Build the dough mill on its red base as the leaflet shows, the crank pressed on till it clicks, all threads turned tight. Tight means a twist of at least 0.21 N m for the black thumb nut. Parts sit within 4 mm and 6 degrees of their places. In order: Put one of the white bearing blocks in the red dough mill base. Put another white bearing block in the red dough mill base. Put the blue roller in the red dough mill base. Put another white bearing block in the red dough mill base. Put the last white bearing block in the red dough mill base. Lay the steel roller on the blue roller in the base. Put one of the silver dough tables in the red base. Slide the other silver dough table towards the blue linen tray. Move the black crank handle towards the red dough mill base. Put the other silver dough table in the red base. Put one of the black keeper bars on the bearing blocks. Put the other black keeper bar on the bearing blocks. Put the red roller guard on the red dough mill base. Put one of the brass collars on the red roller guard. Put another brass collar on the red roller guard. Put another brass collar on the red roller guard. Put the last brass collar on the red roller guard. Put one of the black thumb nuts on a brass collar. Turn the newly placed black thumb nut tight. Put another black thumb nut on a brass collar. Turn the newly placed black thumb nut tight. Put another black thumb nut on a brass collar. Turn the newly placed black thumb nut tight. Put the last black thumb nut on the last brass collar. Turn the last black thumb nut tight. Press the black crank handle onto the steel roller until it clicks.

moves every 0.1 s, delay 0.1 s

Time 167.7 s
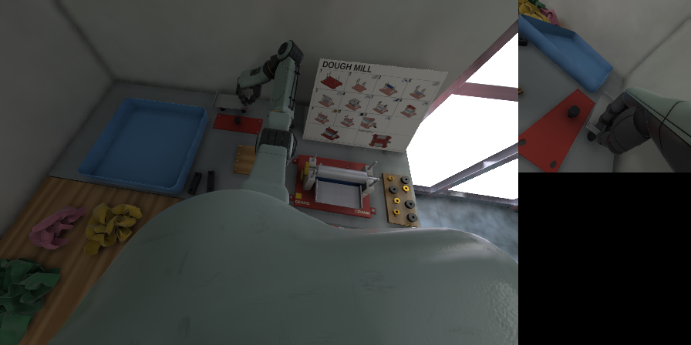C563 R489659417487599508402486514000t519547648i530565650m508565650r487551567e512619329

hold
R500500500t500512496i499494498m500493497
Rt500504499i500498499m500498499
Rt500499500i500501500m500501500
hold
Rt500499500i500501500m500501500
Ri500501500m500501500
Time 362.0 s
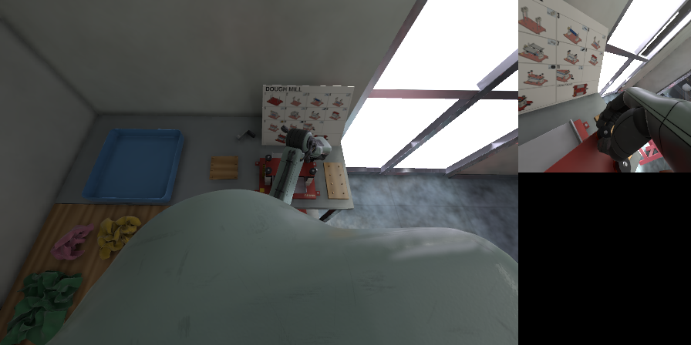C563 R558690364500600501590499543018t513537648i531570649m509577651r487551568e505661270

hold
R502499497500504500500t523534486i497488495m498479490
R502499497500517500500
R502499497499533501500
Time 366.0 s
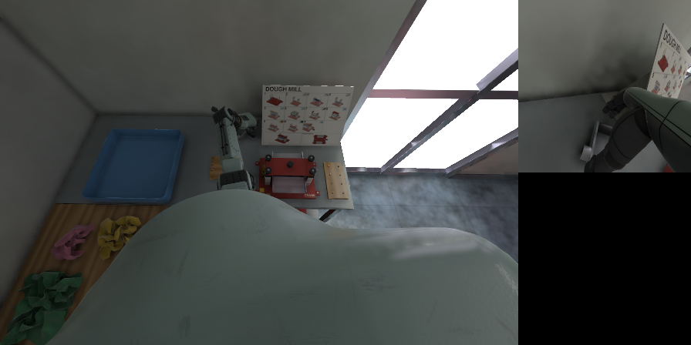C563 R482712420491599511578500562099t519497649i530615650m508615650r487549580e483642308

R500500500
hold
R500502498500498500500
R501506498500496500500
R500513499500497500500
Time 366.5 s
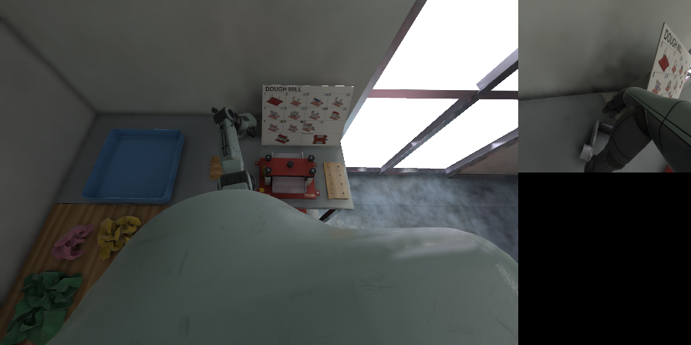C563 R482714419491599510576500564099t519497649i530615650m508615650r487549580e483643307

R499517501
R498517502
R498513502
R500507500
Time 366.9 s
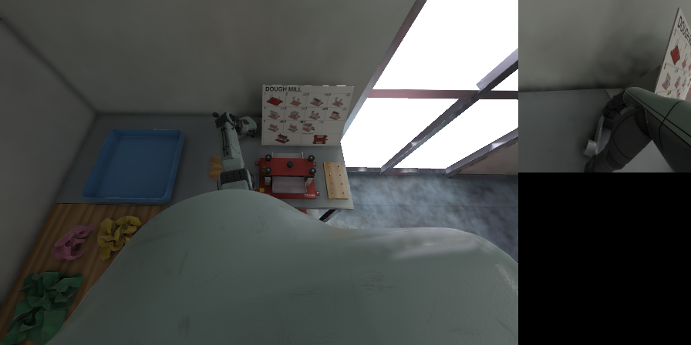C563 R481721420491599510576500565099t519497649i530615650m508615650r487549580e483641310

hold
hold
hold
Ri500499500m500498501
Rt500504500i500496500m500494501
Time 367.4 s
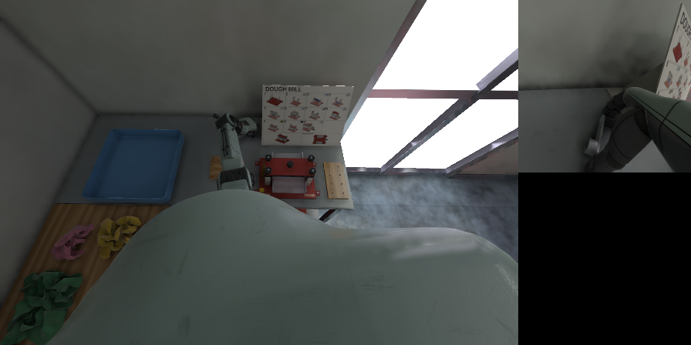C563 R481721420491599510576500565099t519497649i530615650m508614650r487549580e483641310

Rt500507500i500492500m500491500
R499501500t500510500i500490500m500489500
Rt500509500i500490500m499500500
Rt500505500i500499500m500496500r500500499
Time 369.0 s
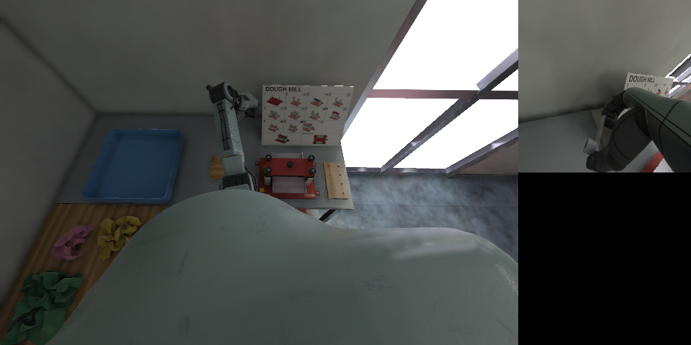C563 R485670418491599511575500567080t520507649i530604650m507606650r487550569e485643308

R515435491499496500500t501543494r500502498
R521442488500495500500
R528450485500495500500
R533465482499493500500
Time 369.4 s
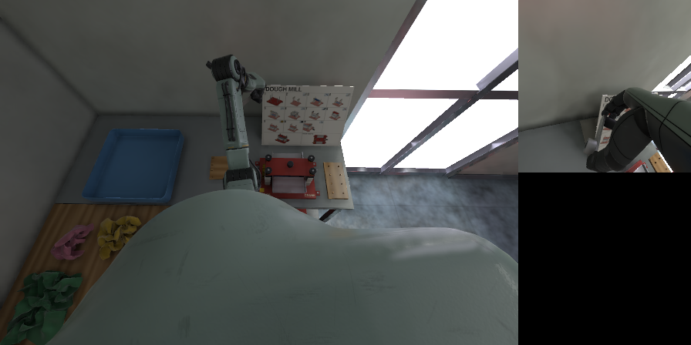C563 R493649413490599511570500571080t520506649i530604650m507606650r487552567e489641311

R537480479499492500500
R543498475499492500500t500543493m501477496
R547512473499491500500
R550521471500490500500
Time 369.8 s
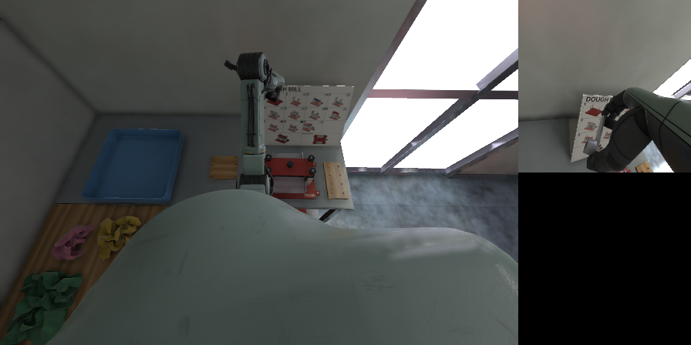C563 R514648400488599508558500581080t518506649i530604650m509606650r487552567e499646305

R552525469500489500500
R553527468500489500500
R553527469500490500500
R553528469500490500500
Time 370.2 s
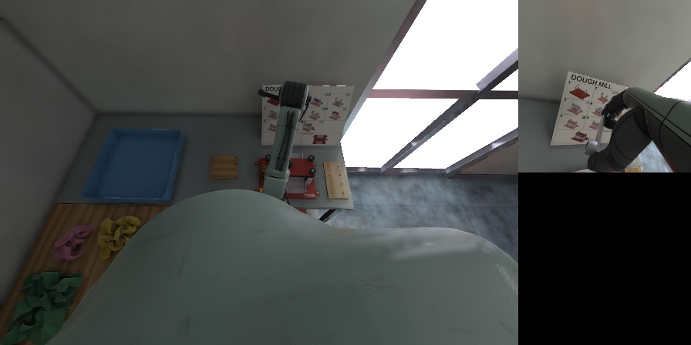C563 R534659388487599506546500589080t518506649i530604650m509606650r487552567e510654290

R553527469500490500500
R552529468500490500500
R551532469500490500500
R548536471500490499500
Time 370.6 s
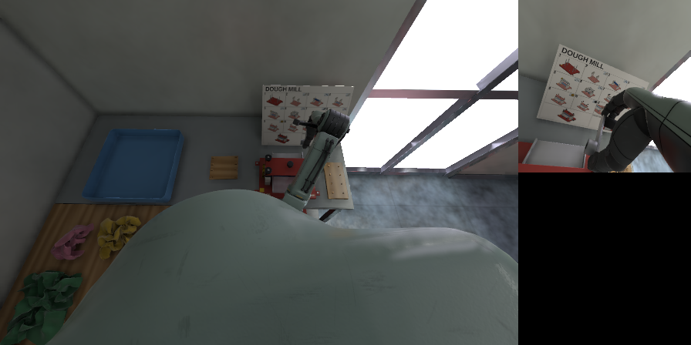C563 R560674372486599504529500596080t518506649i530604650m509606650r487552567e518657279

R544541474500491499500t503543494
R536547479500493500500
R527550484500495500500
R516544490499497499500
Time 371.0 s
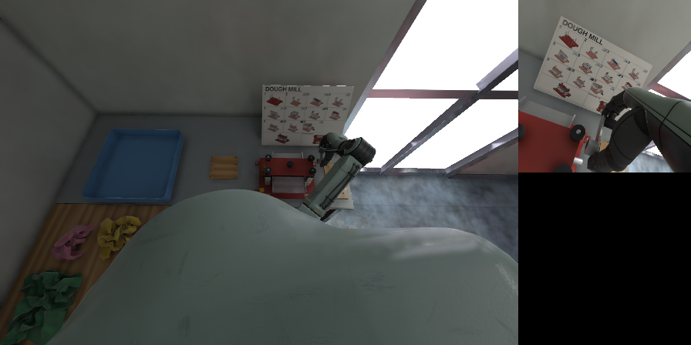C563 R574692364485599503519500598080t518506649i530604650m509606650r487552567e523657273

R506533495
R500518499
hold
hold
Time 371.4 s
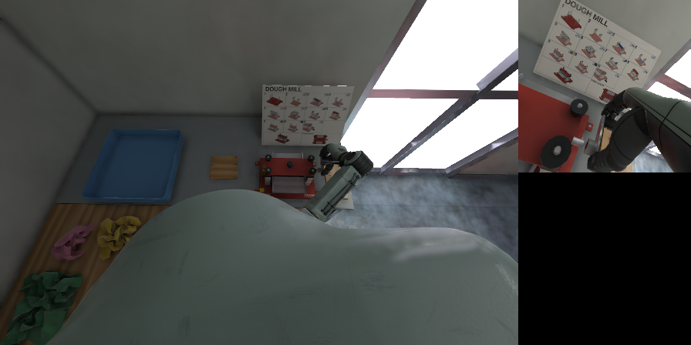C563 R575701363486599502518501598080t518506649i530604650m509606650r487552567e522658271

R500499500
Rt504543493m499477496
R499499500501499501500
R497498500502498502500
R493499500501498502500
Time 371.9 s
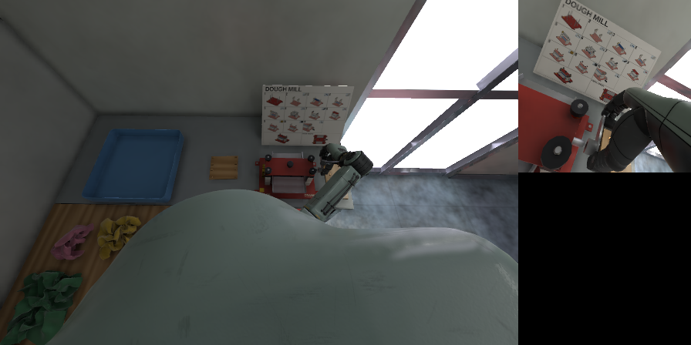C563 R575701363484599503517499599080t520506649i530604650m508606650r487552567e522658271

R488500500
R490499500
hold
R499499500
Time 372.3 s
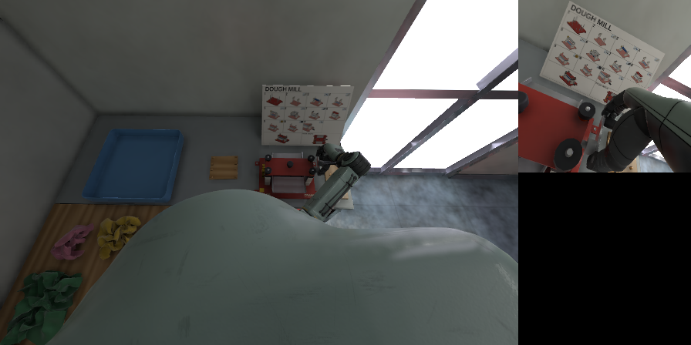C563 R571701363484599503516500599080t520506649i530604650m508606650r487552567e521658270

hold
hold
R496499500
R492499500
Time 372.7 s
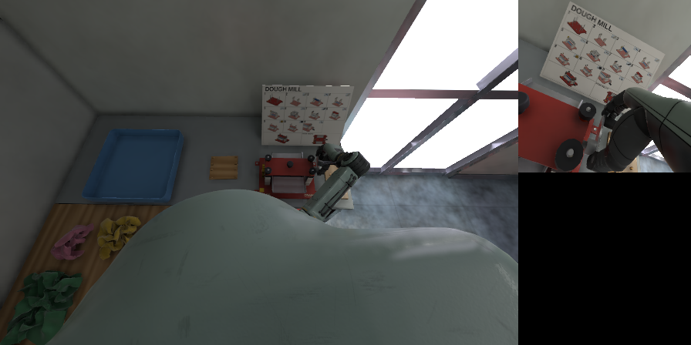C563 R571701363484599503516499599080t520506649i530604650m508606650r487552567e520659270

R491499500
R492499500
R494499500
hold
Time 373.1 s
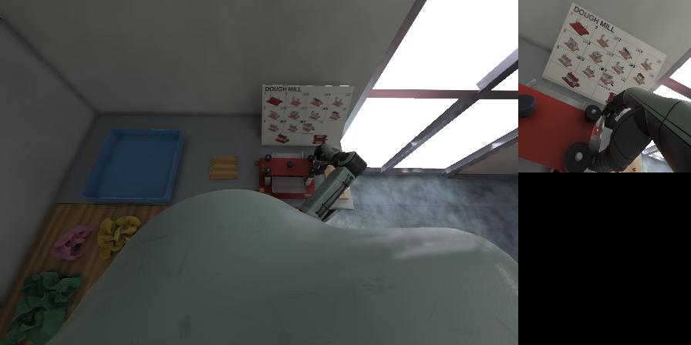C563 R568701363484599503516499599080t517506649i530604650m508607650r487552567e518659269

R499499499
R502499499
R504498500
R507498500
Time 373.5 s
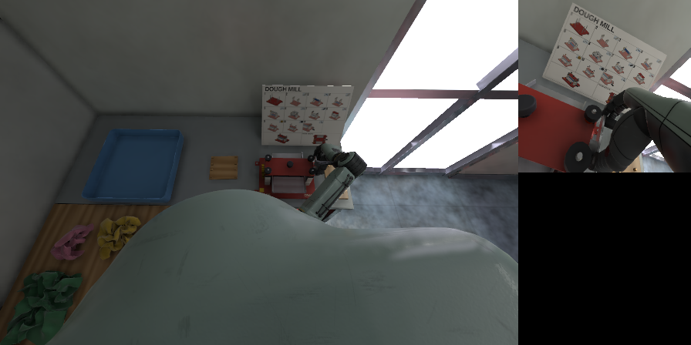C563 R569701363483599503516500599080t518506649i530604650m508607650r487552567e519659270

hold
hold
hold
R499499500t502522499i499490500m500488499
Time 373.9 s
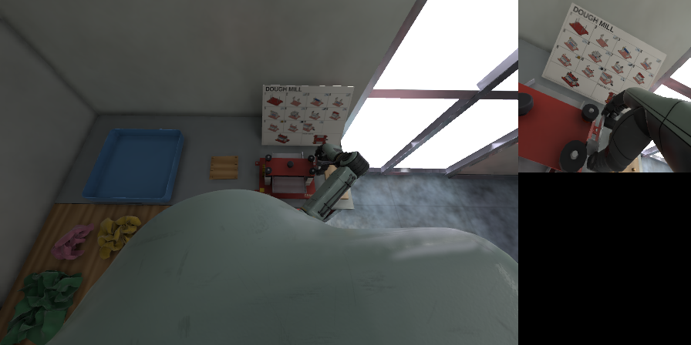C563 R570701363483599503515500599080t519506649i530604650m509606650r487552567e520659270

R497499500t500499500i500499500m500499500
Ri500501500m500501500
R498499499500500500500
Rt501501500i500501500m500501500
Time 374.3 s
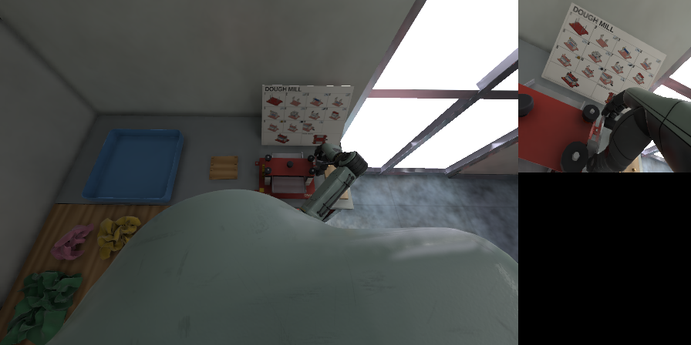C563 R569701363484599503516499599085t518503649i530605650m509608650r487552567e519659270

R499497499t501500500i500501500
R500486500t501496500i500505500m500504500r500500501
R502473499t500492500i500509500m500508500r500498505
R509458493t500493500r500498506
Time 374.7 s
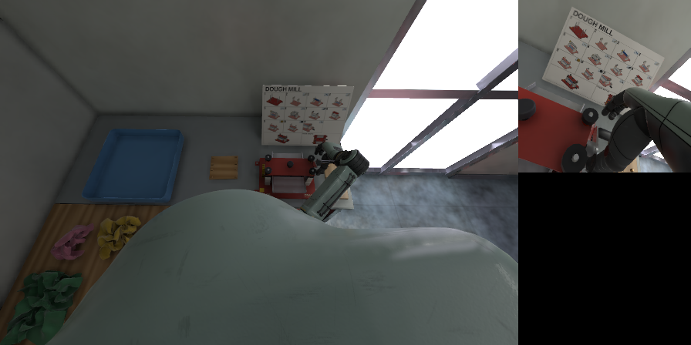C563 R569695363484599503516499599093t519500649i531611650m509613650r487551569e520659270

R516449486t500497500m500503500r500499506
R522449482m500499500r500499506
R524458481r500499506
R520474485r500499505
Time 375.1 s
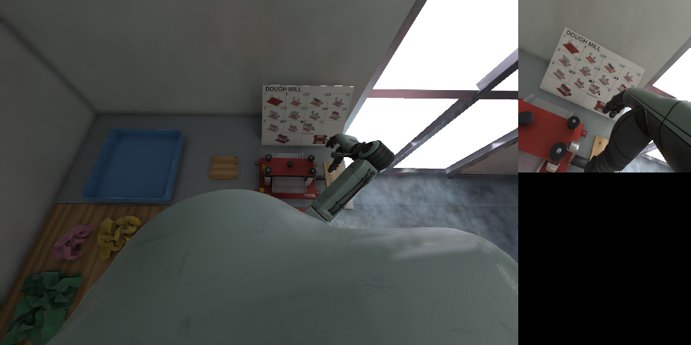C563 R578674356484599504516499599100t519496649i531615650m509615650r487549577e528656273

R513489489
R506497495
hold
R500500500
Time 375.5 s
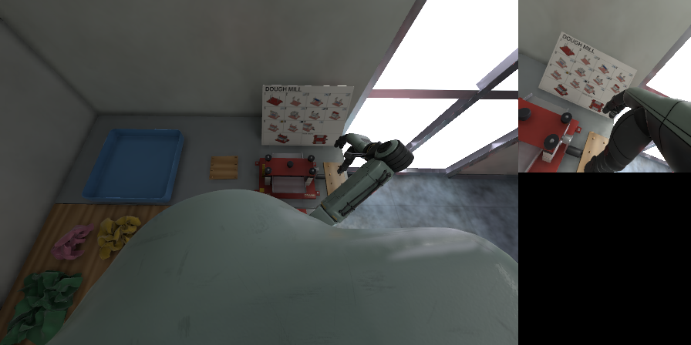C563 R582671353484599503516499599100t519496649i531615650m509615650r487549580e531655273

hold
hold
hold
hold
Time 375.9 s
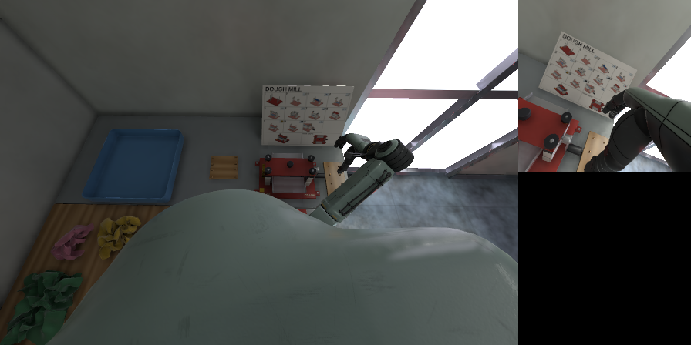C563 R582671353484599503516499599100t519496649i531615650m509615650r487549580e531655273

hold
hold
hold
hold
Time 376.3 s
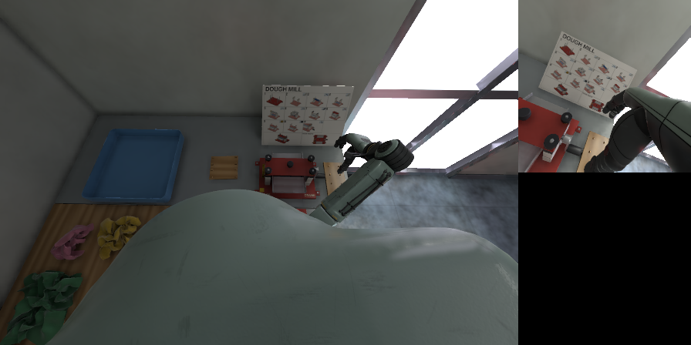C563 R582671353484599503516499599100t519496649i531615650m509615650r487549580e531655273

hold
hold
hold
hold
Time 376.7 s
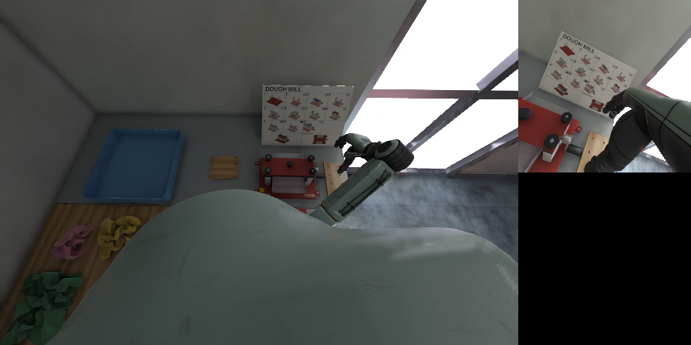C563 R582671353484599503516499599100t519496649i531615650m509615650r487549580e531655273

hold
hold
hold
hold
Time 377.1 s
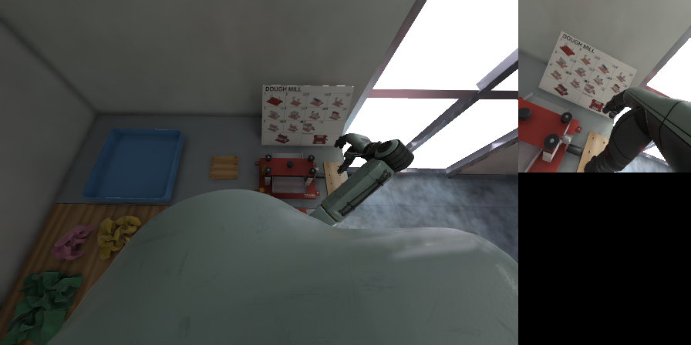C563 R582671353484599503516499599100t519496649i531615650m509615650r487549580e531655273

done
